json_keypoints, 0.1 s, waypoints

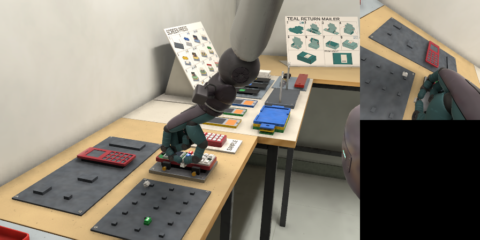R 455 9 45, -5 6 -100, 99 -15 -6, 0, tips 18 35 106, 19 54 108, 7 45 63, -10 42 57, -22 41 52. Base. Camera 195 695 385, 35 -88 -31, -93 -37 1
{"arm": {"points": [461.5, 2.2, 164.2, 445.5, 11.0, 45.2, 465.2, 7.9, 44.0], "thumb": [17.6, 35.0, 106.3], "index": [19.1, 53.6, 108.0], "middle": [6.7, 44.5, 63.0], "ring": [-9.7, 41.6, 56.9], "little": [-21.7, 41.0, 51.6]}, "base": [0.0, 0.0, 0.000]}

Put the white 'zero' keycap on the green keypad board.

{"arm": {"points": [433.6, -80.3, 161.3, 412.9, -69.3, 43.2, 432.8, -70.2, 41.3], "thumb": [17.6, 38.6, 104.3], "index": [19.9, 49.0, 105.5], "ring": [-10.6, 42.5, 56.0], "little": [-21.6, 41.8, 50.7]}, "base": [0.0, -0.3, 0.000]}
